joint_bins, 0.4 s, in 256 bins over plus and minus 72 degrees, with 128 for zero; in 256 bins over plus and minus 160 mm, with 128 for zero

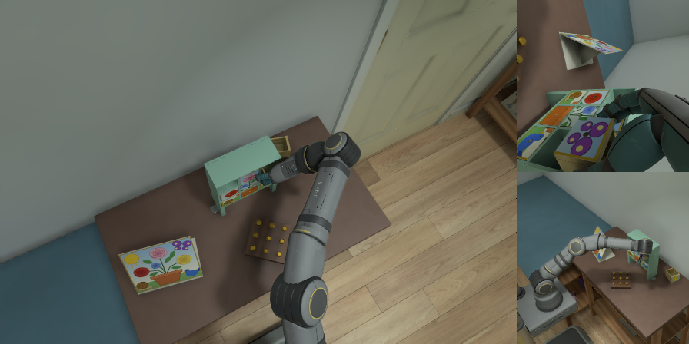R joints 7 52 -56 55 -94 -102 33, 572 -171 216, 52 1 -86, -2 100 0, 59, tips 12 3 104, 20 75 105, 5 75 106. Torso joints 493. Base. Camera 247 62 1098, 35 -20 -91, -46 -89 2

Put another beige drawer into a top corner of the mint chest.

121 120 124 146 123 127 119 196 128 127 128 128 129 128 128 129 128 128 128 128 128
